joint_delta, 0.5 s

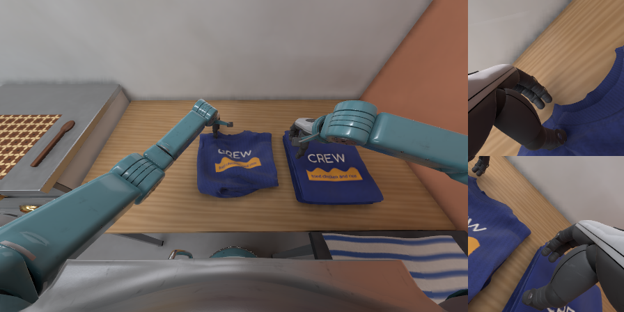R joints 70 55 -72 130 40 -84 71, 459 -201 963, 0 0 -100, 100 1 0, 60, tips 15 9 125, 21 84 125, 4 84 126. L joints 55 1 -40 52 9 -61 35, 656 84 825, 0 0 -100, -100 0 0, 46, tips 15 -16 124, 21 -77 125, 4 -78 125. Torso joints 318. Base. Head 0 55. Camera 136 0 1363, 57 0 -82, 0 -100 0

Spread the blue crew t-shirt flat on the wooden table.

R500500500500500500500501t500500500i500500500m500500500 L498496499481497518501499t500500500i500499500 B500500500
